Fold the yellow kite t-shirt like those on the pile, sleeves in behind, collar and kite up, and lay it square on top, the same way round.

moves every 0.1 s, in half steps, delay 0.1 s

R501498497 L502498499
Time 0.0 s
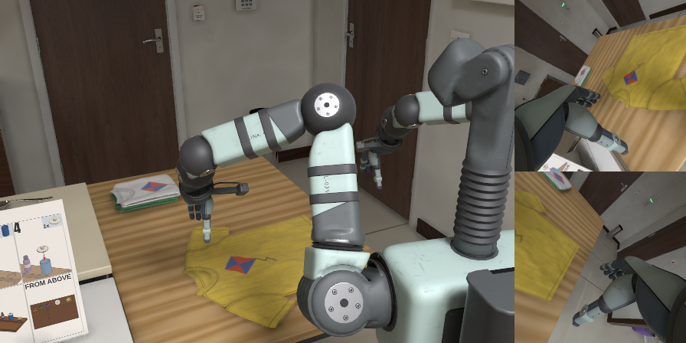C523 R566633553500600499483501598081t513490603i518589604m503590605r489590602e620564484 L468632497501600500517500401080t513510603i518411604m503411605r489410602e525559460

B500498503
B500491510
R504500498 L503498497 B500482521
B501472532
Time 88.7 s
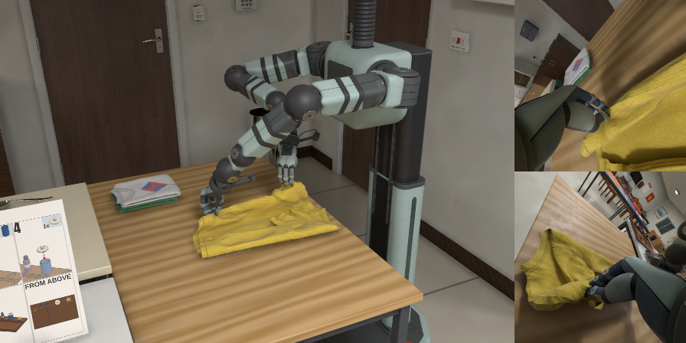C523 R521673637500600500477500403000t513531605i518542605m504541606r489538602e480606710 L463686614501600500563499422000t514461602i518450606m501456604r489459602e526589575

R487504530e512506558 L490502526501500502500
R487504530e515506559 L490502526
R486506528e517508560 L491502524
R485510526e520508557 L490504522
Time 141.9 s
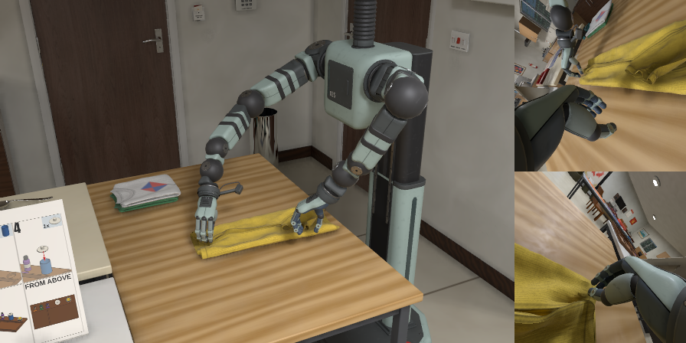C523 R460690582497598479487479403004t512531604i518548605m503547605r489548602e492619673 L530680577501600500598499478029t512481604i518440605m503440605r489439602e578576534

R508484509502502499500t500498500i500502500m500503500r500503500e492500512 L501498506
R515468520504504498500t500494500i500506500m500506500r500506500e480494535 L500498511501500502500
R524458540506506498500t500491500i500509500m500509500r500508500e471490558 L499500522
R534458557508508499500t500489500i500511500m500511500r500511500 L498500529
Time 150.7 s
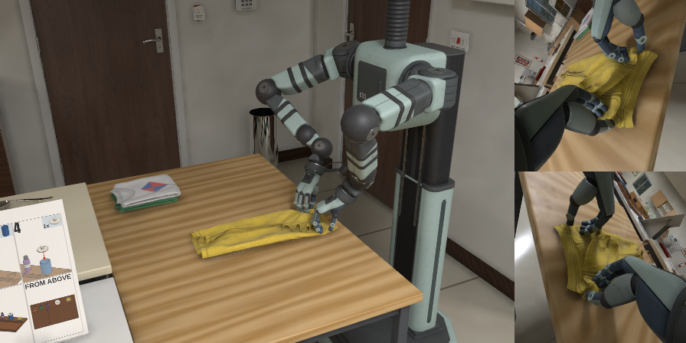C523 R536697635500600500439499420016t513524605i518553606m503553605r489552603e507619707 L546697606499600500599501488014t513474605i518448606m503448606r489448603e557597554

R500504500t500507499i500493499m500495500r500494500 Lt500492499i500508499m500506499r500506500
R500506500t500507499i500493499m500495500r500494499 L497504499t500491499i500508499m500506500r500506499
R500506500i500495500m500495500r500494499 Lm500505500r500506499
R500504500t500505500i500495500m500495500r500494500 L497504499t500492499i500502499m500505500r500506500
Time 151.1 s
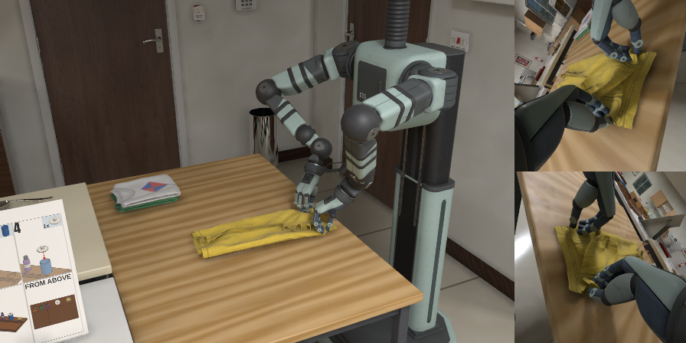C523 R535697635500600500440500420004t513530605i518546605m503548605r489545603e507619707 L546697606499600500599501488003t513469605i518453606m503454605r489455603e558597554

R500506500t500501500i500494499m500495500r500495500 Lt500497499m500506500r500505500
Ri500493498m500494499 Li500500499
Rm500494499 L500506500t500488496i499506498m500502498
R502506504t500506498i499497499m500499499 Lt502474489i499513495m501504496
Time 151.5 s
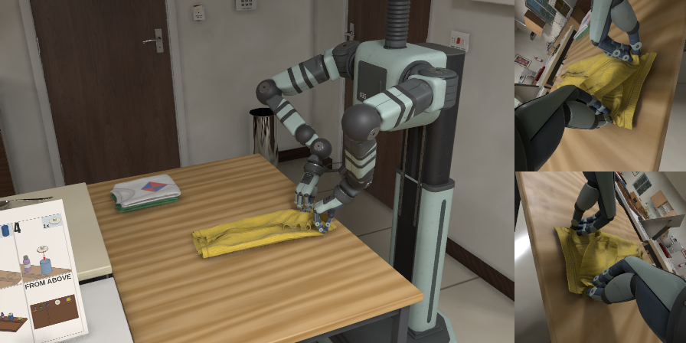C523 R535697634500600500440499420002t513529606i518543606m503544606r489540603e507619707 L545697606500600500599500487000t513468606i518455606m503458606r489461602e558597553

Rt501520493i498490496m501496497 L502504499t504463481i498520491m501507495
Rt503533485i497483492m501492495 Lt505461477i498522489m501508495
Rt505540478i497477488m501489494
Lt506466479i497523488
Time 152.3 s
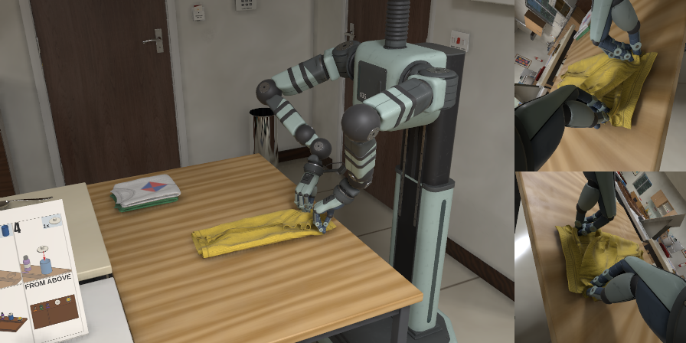C523 R535697635500600500440500420000t514530605i518542605m507542605r489539602e507619708 L545697606499600500599501488000t512461604i519455606m504462603r489462602e558597553

R502476499501500497500 L497476499500500496500
R499464498502500495500 L496464500502500495500
R493458499503500492500 L493460499504500494500
R488460498505500491500e500502489 L489462496503500492500
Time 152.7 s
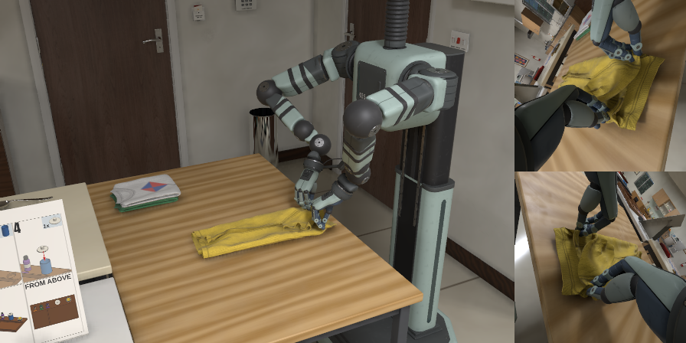C523 R534692634502600501440501420000t514530605i518542606m507542605r489539602e508621710 L544692606502600501599498487000t512461604i519454606m504462603r489462602e559592551

R483464496507500491500 L483464492504500489500
R478468494506500489500 L476466491505500487500
R473472492507502486500 L474470490505500487500
R472474490507502486500 L472472490504500485500
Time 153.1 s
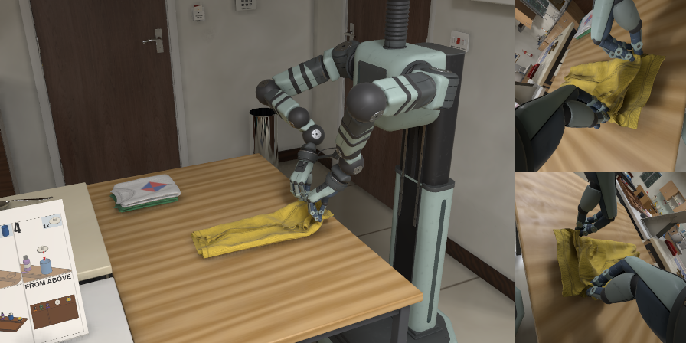C523 R531685633509600504440508420000t514530605i518542606m507542605r489539602e507618707 L541685605509599504599491487000t512461604i519454606m504462603r489462602e560582551

R468478488507500486500 L468478488506500484500
R466484487507498486500 L464482487507500486500
R463488485505500487500e496486500 L464488487505500487500
R463490485505500487500e497492497 L463490485505498487500
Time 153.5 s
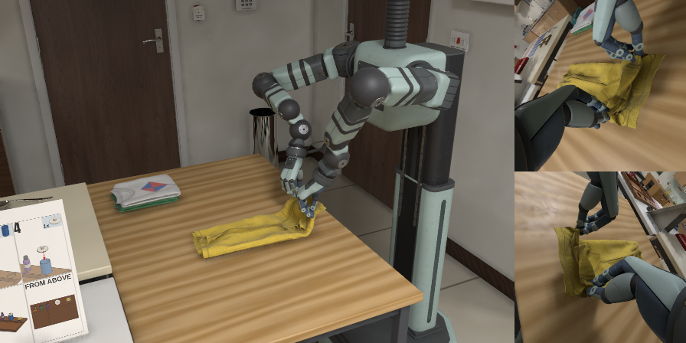C523 R525681631519598508441518421000t514530605i518542606m507542605r489539602e504612705 L535681603520598508597482486000t512461604i519455606m504462603r489462602e561574551

R462494488504500489500 L464492487506498489500
R464494487504500489500 L464494487505500491500
R468496488503500492500 L468496488503500492500
R474498490504500494500 L474498490503500492500
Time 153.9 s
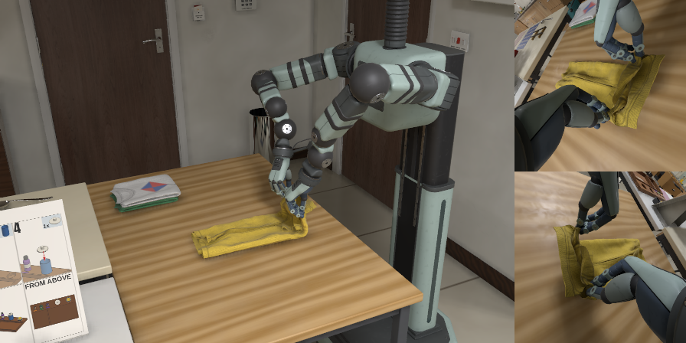C523 R518679629526596511443525422000t514530605i518542606m507542605r489539602e503610705 L528679600527596511596474486000t512461604i519455606m504462603r489462602e562572552

R480498494502500495500 L482498493
R487498495 L488498497501500497500
R495498498 L495498498
hold
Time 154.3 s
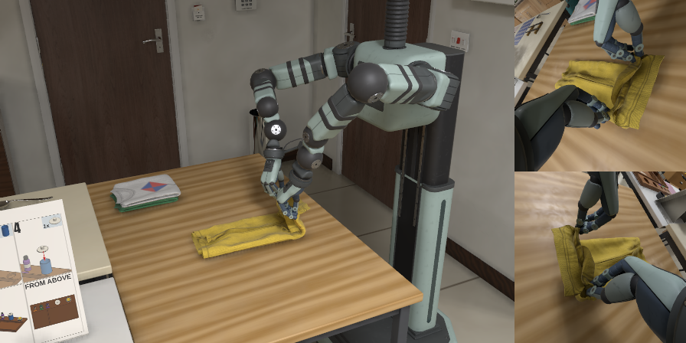C523 R512679627531594513444530423000t514530605i518542606m507542605r489539602e503608703 L523679598532594513594470485000t512461604i519454606m504462603r489462602e561572553

hold
hold
hold
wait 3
B505500500
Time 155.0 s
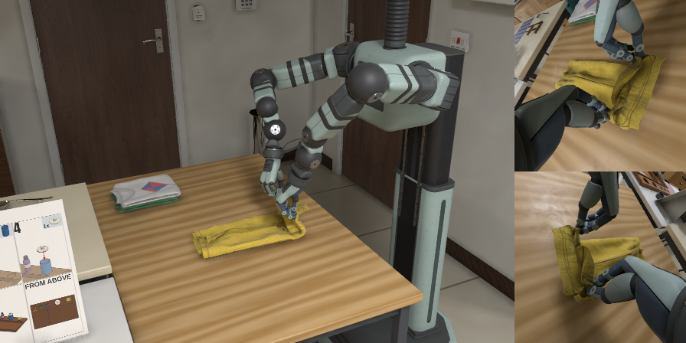C523 R512679626531594513444529423000t514530605i518542606m507542605r489539602e503608703 L522679598532594513594470485000t512461604i519454606m504462603r489462602e561572553

B515499500
B526499499
B536498499
B544498498
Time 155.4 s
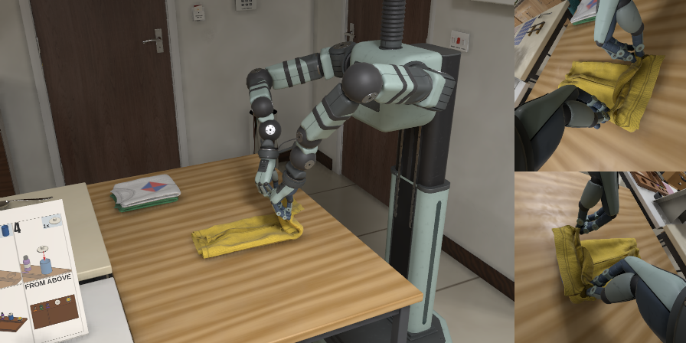C523 R506678624531594513444529423000t514530605i518542606m507542605r489539602e498608701 L516678596532594513594470485000t512461604i519454606m504462603r489462602e556572551

B549498499
B549498498
B546498499
L508496503 B541498498
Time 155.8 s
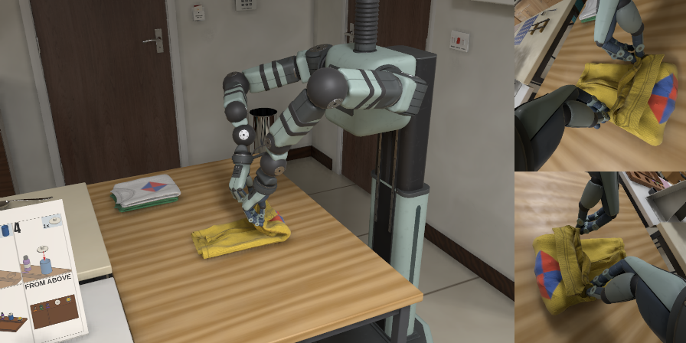C523 R486679618532594513444530423000t514530605i518543606m507542605r489539602e480608695 L496679589532594513594470485000t512461604i519454606m504462603r489462602e537572545

B533498499
B523499499
B512500500
hold
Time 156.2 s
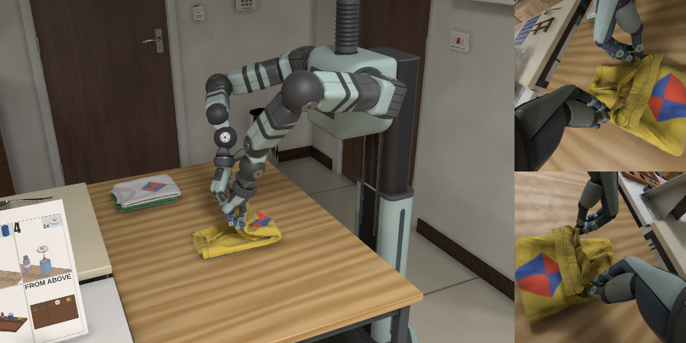C523 R475679614532594513443530423000t514530605i518543606m507542605r489539602e467608691 L485679585532594513594470484000t512461604i519454606m504462603r489462602e523572540

hold
hold
hold
hold
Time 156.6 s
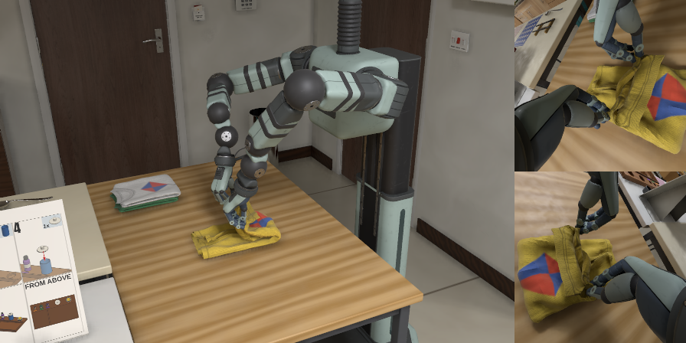C523 R475678614531594513443529423000t514530605i518543606m507542605r489539602e466608690 L485678585532594512594470485000t512461604i519454606m504462603r489462602e523572540

hold
hold
hold
hold
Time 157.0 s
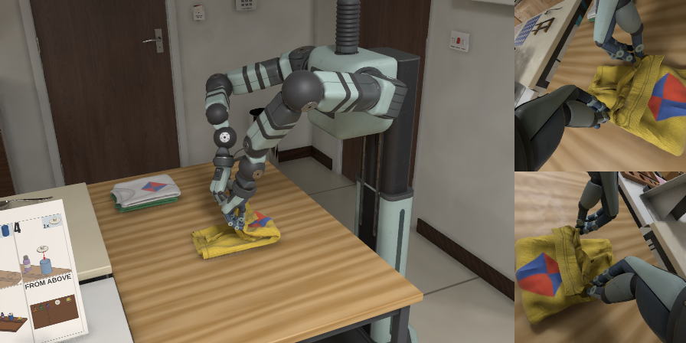C523 R474679613532594513443530423000t514530605i518543606m507542605r489539602e466608690 L484679585532594513594470484000t512461604i519454606m504462603r489462602e523572540

hold
R495500498501500497500 L495500498501500497500
R489502496502500495500 L489502496502500495500
R482504493504500489500 L482504495504500489500
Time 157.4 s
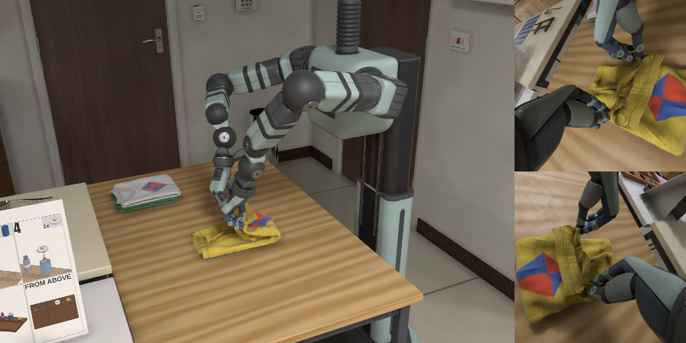C523 R474679614532594513444530423000t514530605i518543606m507542605r489539602e466608690 L484679585532594513594470484000t512461604i519454606m504462603r489462602e522572540

R475506493505498487500 L477506493505498487500
R473506492507498486500 L474506491507498486500
R474506491505500487500 L476506491507498486500
R476504491505500487500 L478506490505500487500
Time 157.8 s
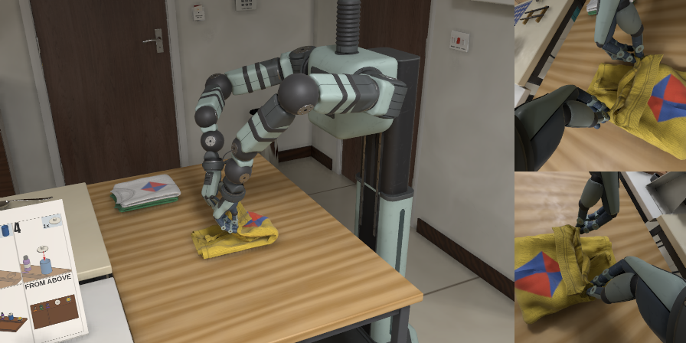C523 R469680612540590517447538424000t514530605i518543606m507542605r489539602e466608686 L479680584540590516591462484000t512461604i519455606m504462603r489462602e520574542

R477506493505500487500 L479506492505500487500
R477506493507500486500 L479506492506500489500
R478508494507500486500 L479506492508498488500
R479506492505500487500 L481508491507498486500
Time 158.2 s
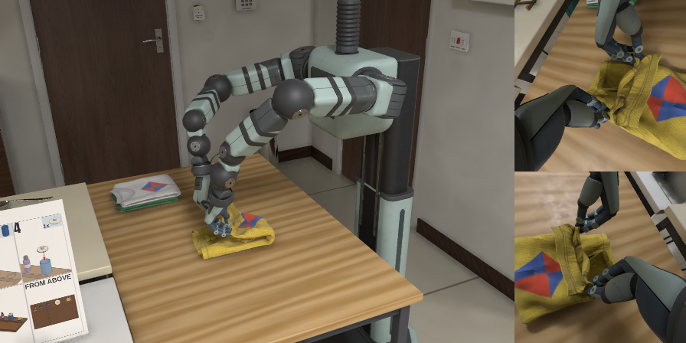C523 R465682610549585520451546426000t514531605i518543606m507542605r489539602e465607680 L475681582549585520587454482000t512461604i519455606m504462603r489462602e518578544

R482508493505500487500 L482508493505500487500
R482508493505500487500 L482508495505500487500
R482508495506500489500 L482508495505500487500
R485510496506498489500 L484508494505500487500
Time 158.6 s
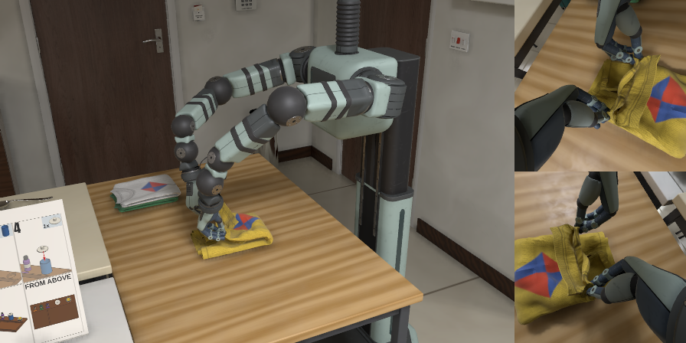C523 R460683609558578524457554428000t514531605i518543606m507542605r489539602e466606671 L470683580557579524582447480000t512461604i519455606m504461603r489462602e514583548

R485508496506500489500 L484508494506500489500
R488506497504500489500 L487506495504500489500
R490504498503500492500 L491506495503500492500
R495502498502500495500 L496504500501500493500
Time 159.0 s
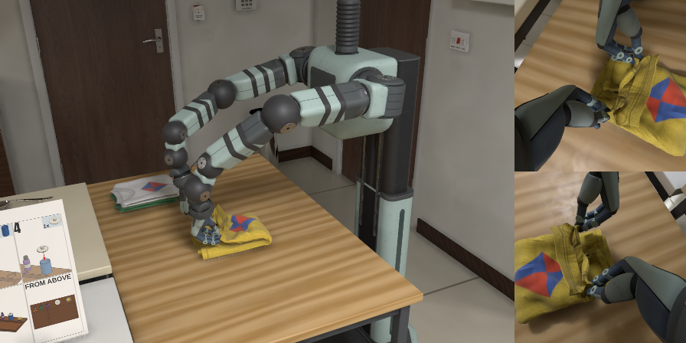C523 R457685607565571527462561430000t514530605i518543606m507542605r489539602e470606659 L466685579564572527577440478000t512461604i519455606m504461603r489462602e511589553

R497500499503500497500e520498456 L497502499502500495500
Re512498473
R503498503
hold
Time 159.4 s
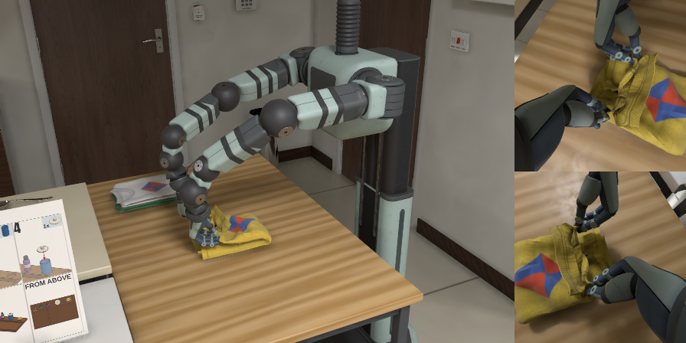C523 R455686607566569528464563431000t514531605i518543606m507542605r489539602e473605651 L466686578567569528575438477000t512460604i519455606m504461603r489462602e510592556

hold
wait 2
R507498506
R508498508
hold
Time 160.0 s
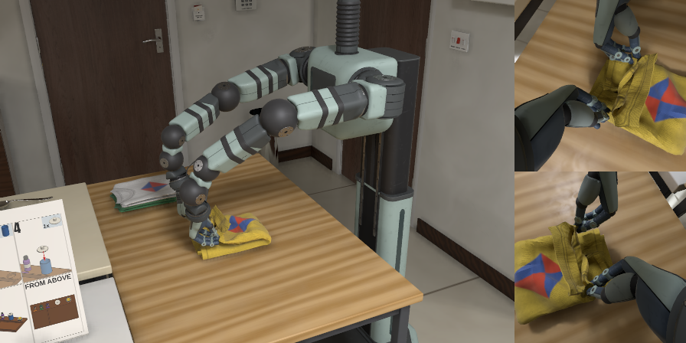C523 R455686607566569528464563431000t514531605i518543606m507542605r489539602e473605651 L466686579567569528575438477000t512460604i519455606m504460603r489462602e510592556

hold
hold
L503498501
hold
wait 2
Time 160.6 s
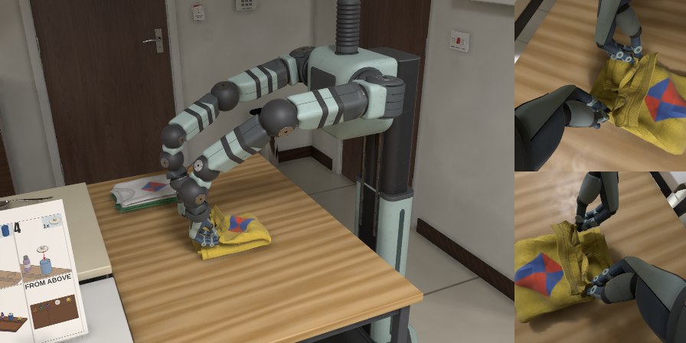C523 R455686607566569528464563431000t514531605i518543606m507542605r489539602e472605652 L466686578566569528575438477000t512460604i519455606m504460603r489462602e510592556

hold
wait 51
R505496502498500501500t503534481i497481490m497491495r500502500 L501498502499500503500t506473483i497518491m500506497r500498501
R503496503497500503500t501517492i499498498m497501498r499510501 L500498500498500505500t503492494i498504496m500495500r500493500
R501496502496500506500t499494499i499512501m498514501r499520501 L498496501498500505500t501515501i499488500m499487502r500480501
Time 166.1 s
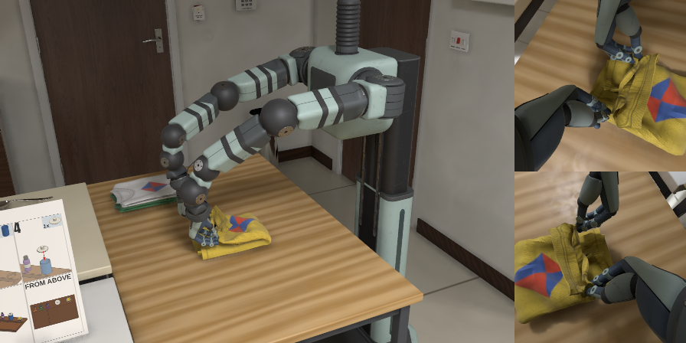C523 R455686607566570528464562430000t514531605i518543606m505543605r489539602e472605652 L465686579566570527575438477000t511459603i519456606m504459604r489461602e510592556

R499496503t499485500i499516500m499515500r500522501 L497494499498500505500t502525502i500483500m499483502r500481500
R498494501496500506500t499482500i499518499m499515499r500514500 L495494498498500505500t502530503i499483499m500487501r500487500
R495494498497500508500t499487501i500511499m499510500r501507499 L494494496497500508500t501519501i499490499m500490500r500492499
R492494497496500511500t500495500i500505499m500505500r501502499 L491494495496500511500t500507500i499497500r500495500
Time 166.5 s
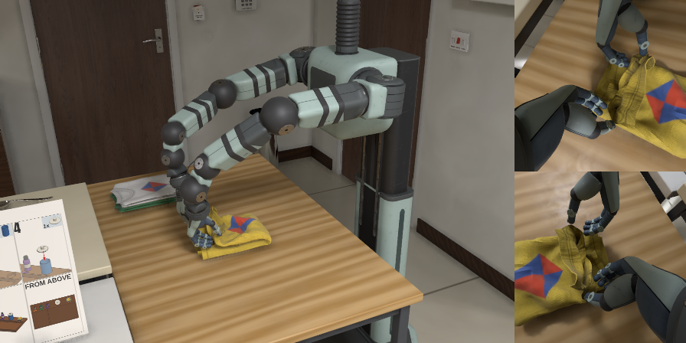C523 R454685607563573526461558429028t513519605i517560606m503559605r488561603e470605656 L464685578563573526578441478027t513481604i518439605m503443605r489442603e510591555

R489492496495500513500 L489492494495500513500t500501500
R485492496493500514500t500501500i500499500 L483492492493500514500t500498500
R481492495493500514500 L481492491493500514500m500499500
R478492494494500516500 L480494489493500514500t500499500
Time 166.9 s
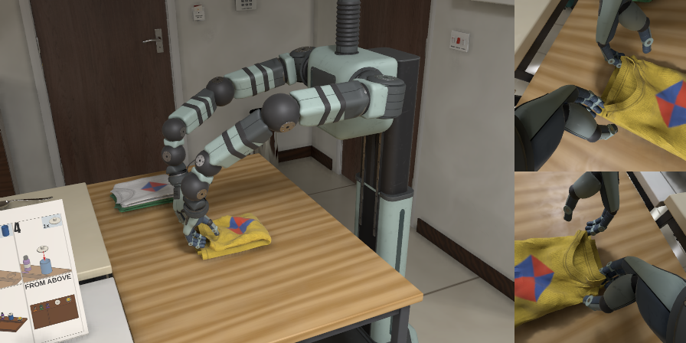C523 R451684605556580523456552427033t512516605i517562605m504562605r489562602e469604660 L460684576556580523583447480033t513484604i517438605m503439605r489438603e511588554

R477492493494500516500 L479492487494500516500
R474492491493500518500 L477492486493500518500
R474492491493500518500 L474492485493500518500
R473490494493502518500 L474492485491500519500
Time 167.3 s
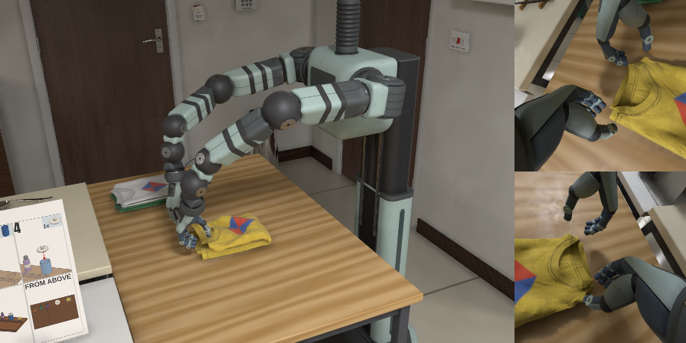C523 R444683603546587519450543425032t512517605i517561605m504562605r489562602e467603663 L455683573546587519588457483032t513483604i517438605m503438605r489438603e512587553

R472490495492500517500 L473490483491500519500
R472488495491500519500 L476488484493500518500
R473488494493500518500 L478488485492500517500
R479488496494500516500 L484486487494500516500
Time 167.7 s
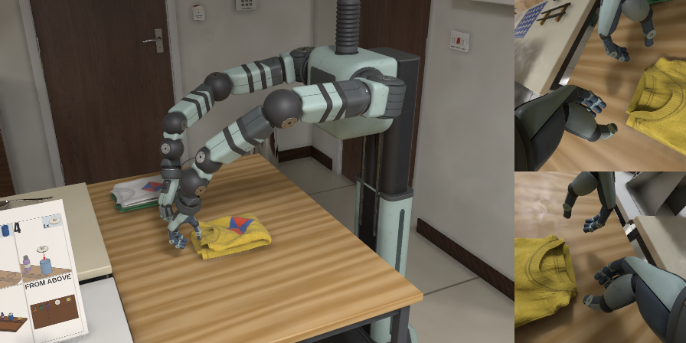C523 R438682602534593514445532423032t512517605i517561605m504562605r489562602e466602667 L448682570534593514593468485032t513483604i517438605m503438605r489438603e512585552

R484488498495500513500 L489486490495500513500
R492490501495500509500 L494490492495500509500
R500494500
hold
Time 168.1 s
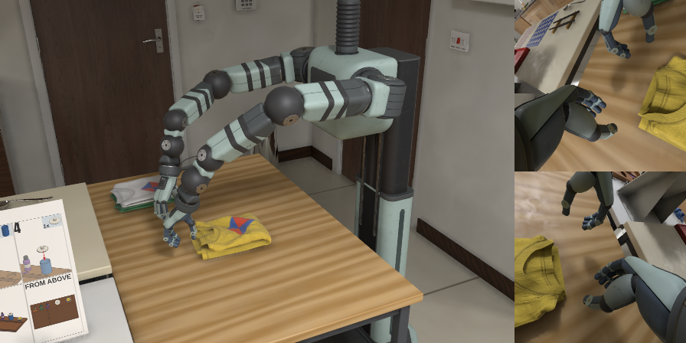C523 R434680601527596511443525422032t512517605i517561605m504562605r489562602e466601670 L446680568527596511596475486032t513483604i517438605m503438605r489438603e513583551

hold
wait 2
R503498501
R500498500
hold
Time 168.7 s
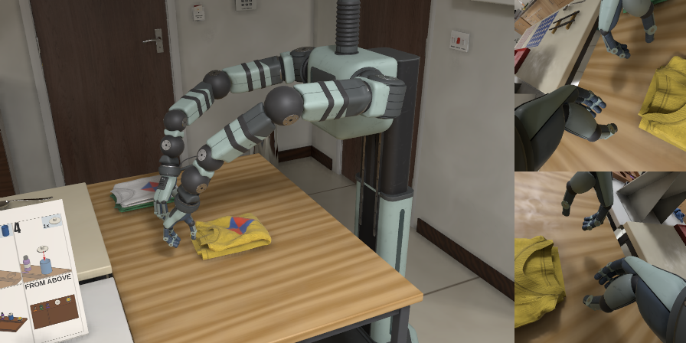C523 R434680601527596511443525422032t512517605i517561605m504562605r489562602e466601670 L446680568527596511596475486032t513483604i517438605m503438605r489438603e513583551

hold
hold
R516494506498500505500t500497500i500503500m500503500r500503500e497506519 L516492506501500506500t500504500i500496500m500496500r500496500
R532488512496500511500t500493500i500507500m500507500r500507500e495506548 L530486513498500512500t500507500i500493500m500493500r500493500
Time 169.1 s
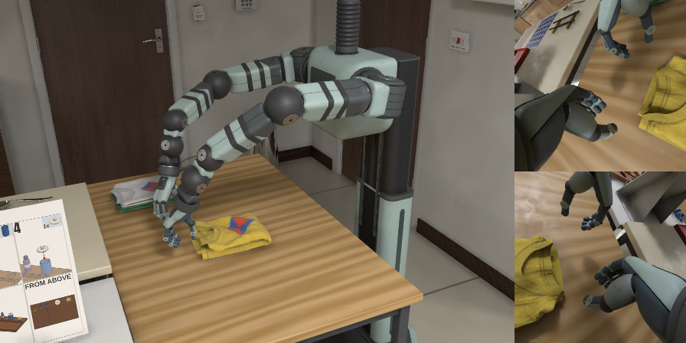C523 R434680600527596511443525421032t512517605i517561605m504562605r489562602e466601669 L446680568527596511596475486032t513483604i517438605m503438605r489438603e513583551

R548480520491502515500e494506570 L548478520495500518500e529466461
R562476523488502518500e497506578 L562476528494498522500
R571484528485502522500 L569482529496498526500
R572492525484504522500 L570492531497498528500
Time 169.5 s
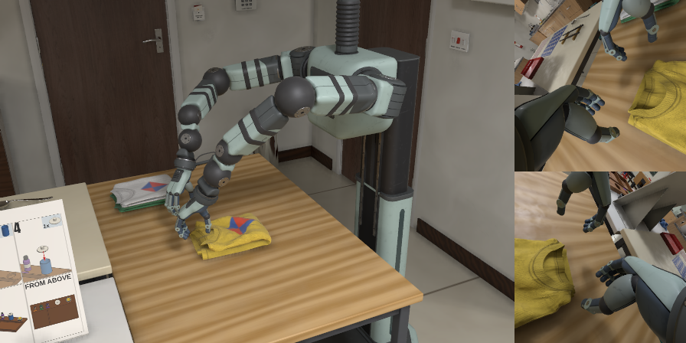C523 R444676604515599504440512421045t512510605i517568605m504569605r489569602e464602683 L456676572513599508598488487045t513490604i518432605m503431605r489432603e519576543

R572498525483504521500 L572500530497496528500
R573500523481504521500 L570502531498496529500
R573500523481504521500e518534557 L570502531498496529500
R575500522481506521500 L570502531497496528500
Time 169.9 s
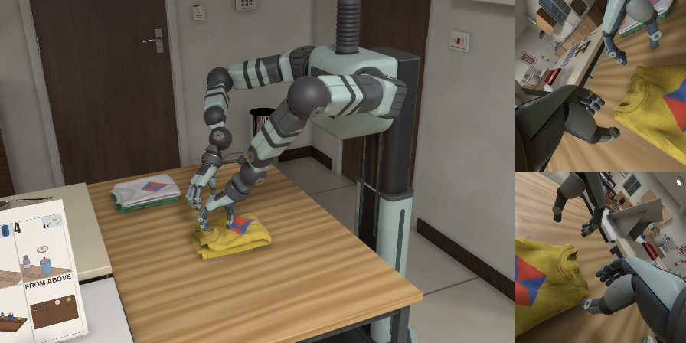C523 R456676608501600493438495422046t512510605i517568605m504569605r489569602e466605697 L468676577495600507599506490046t513490604i518431605m503431605r489431603e525574536

R570500522482506519500 L566500530496494526500
R566500521484504518500e526544541 L563502529497496523500e513558475
R556500517487504515500e532554534 L555504526500496520500e521576473
R550502515490504511500e536564522 L549504522500498515500e522586475
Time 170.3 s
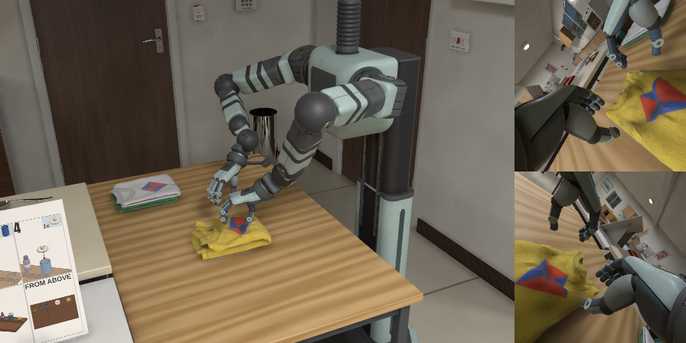C523 R471676613485597480437475427046t512510605i517568605m504569605r489569602e471613707 L482675584475597505597525493046t513490604i518431605m503431605r489431603e529582531

R548502514491502510500e536566508 L544504522499498513500e519598489
R546504515491502510500e540574498 L544506522497500514500e520616500
R544508516491502510500e545578489 L546510519497498514500e528630510
R544512516491504510500e552576488 L546512519498498512500e556638508
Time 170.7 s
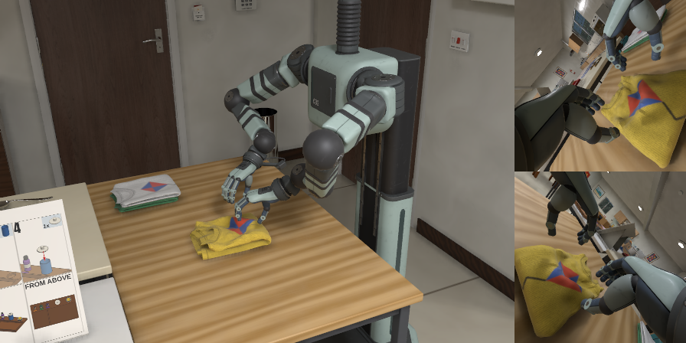C523 R480676615480595475437468429046t512510605i517568605m504569605r489569602e479627710 L490676588468595504594532495046t513490604i518431605m503431605r489431603e533602528

R545514518493504509500e555570491 L546514521498498512500e597638503
R545514518493504509500e558562499 L547518519497498512500e619626507
R541512515495502509500 L543516514496500511500e605592511
R532510512496502506500e525526491 L532512514497500508500e571554513
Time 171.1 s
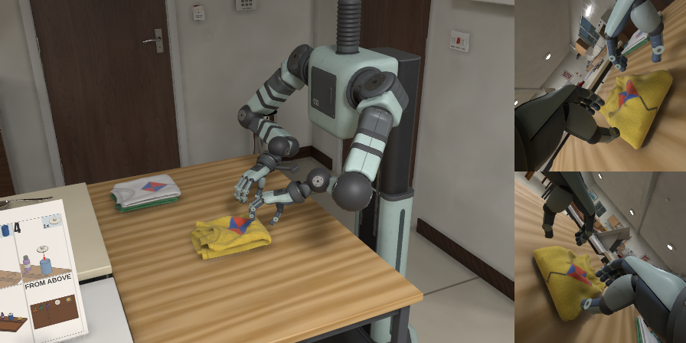C523 R490679619474592470438460432046t512510605i517568605m504569605r489569602e490641709 L500679592460592503592540497046t513490604i518431605m503431605r489431603e550630529

R518508507e503508488 L518508512e539528509
R506504504499500503500e496502491 L507504506e515510504
hold
hold
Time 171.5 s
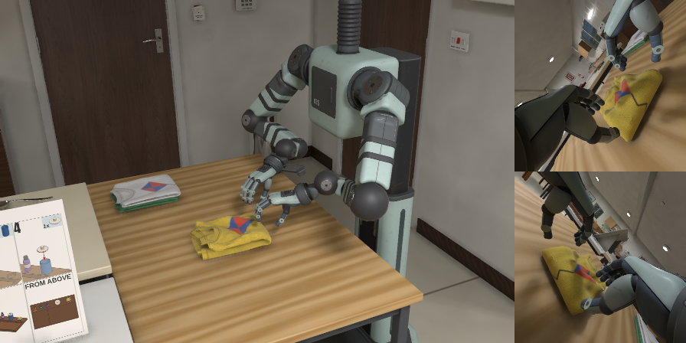C523 R493681620471591469439458433046t512510605i517568605m504569605r489569602e493645707 L503681593458591502591542496046t513490604i518431605m503431605r489431603e560638531

hold
hold
hold
L502500504
hold
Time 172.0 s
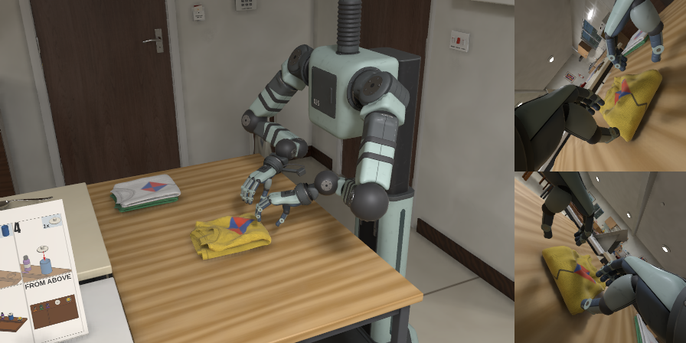C523 R493681620471591469439458433046t512510605i517568605m504569605r489569602e493645707 L503681593458591502591542496046t513490604i518431605m503431605r489431603e560638531

hold
L503498501
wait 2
R502504499 L503504501
R501512502e506500508 L502512499e512500497
